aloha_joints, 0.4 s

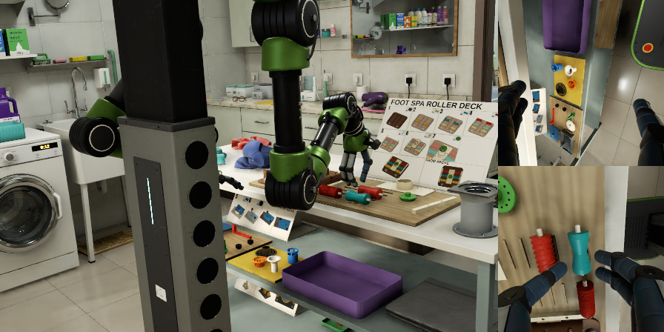R joints -18 -8 129 -11 -83 -164, 436 -127 85, 0 0 -100, -100 0 0, 33, tips 0 -26 145, 12 25 147, -12 25 146. L joints 0 -54 141 0 -95 0, 200 220 7, 53 0 -85, -85 0 -53, 126, tips 0 75 145, 12 -74 147, -12 -74 147. Torso joints 619. Base. Camera -765 -1074 509, 62 75 -24, 76 -65 -7
[-0.006, -0.937, 2.459, 0.001, -1.658, 0.003, 1.00, 0.000, 0.075, 0.145, 0.012, -0.074, 0.147, -0.012, -0.074, 0.147, -0.316, -0.133, 2.248, -0.200, -1.445, -2.869, 0.26, 0.000, -0.026, 0.145, 0.012, 0.025, 0.147, -0.012, 0.025, 0.146, 0.619, 0.000, 0.000, 0.000]

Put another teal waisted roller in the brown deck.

[-0.006, -0.937, 2.460, 0.001, -1.658, 0.004, 1.00, 0.000, 0.075, 0.145, 0.012, -0.074, 0.147, -0.012, -0.074, 0.147, -0.317, -0.153, 2.205, -0.203, -1.383, -2.855, 0.27, 0.000, -0.025, 0.145, 0.012, 0.024, 0.147, -0.012, 0.024, 0.146, 0.619, 0.000, 0.000, 0.000]
